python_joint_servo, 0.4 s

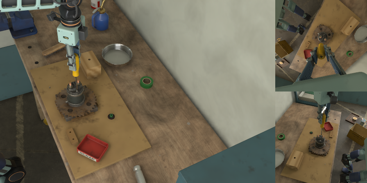R joints -14 9 -10 92 1 79 -134, 467 36 287, 0 -1 -100, 67 74 -1, 26. Torso joints 357. Camera 225 -786 1125, 35 55 -76, 89 -46 8
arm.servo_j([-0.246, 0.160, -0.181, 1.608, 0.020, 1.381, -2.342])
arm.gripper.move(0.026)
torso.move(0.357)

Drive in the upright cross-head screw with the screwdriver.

arm.servo_j([-0.243, 0.160, -0.178, 1.608, 0.021, 1.380, -2.381])
arm.gripper.move(0.000)
